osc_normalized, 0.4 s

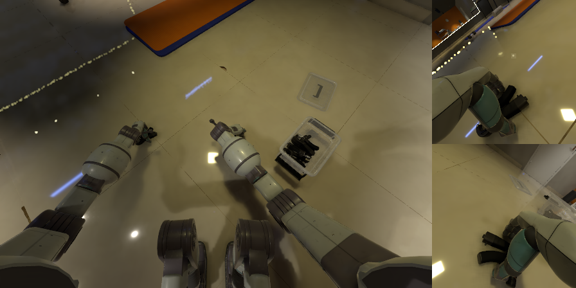R 726 -114 27, 1 0 -100, 49 -87 1, 88, tips 21 3 153, 30 111 155, 6 111 155. L 741 473 25, -1 0 -100, -90 -44 1, 87, tips 22 -4 153, 29 -112 155, 6 -111 155. Base. Head 0 69. Camera 322 0 918, 36 0 -93, 0 -100 0

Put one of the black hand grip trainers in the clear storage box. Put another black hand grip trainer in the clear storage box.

[0.000, 0.000, 0.000, 0.000, 0.000, 0.000, -0.24, 0.001, 0.017, 0.000, 0.000, -0.032, 0.000, 0.000, -0.030, 0.000, 0.000, 0.000, 0.000, 0.000, 0.000, 0.000, -0.22, -0.005, -0.023, 0.000, 0.000, 0.031, 0.000, 0.000, 0.031, 0.000, 0.000, 0.000, 0.000, 0.000, 0.000]
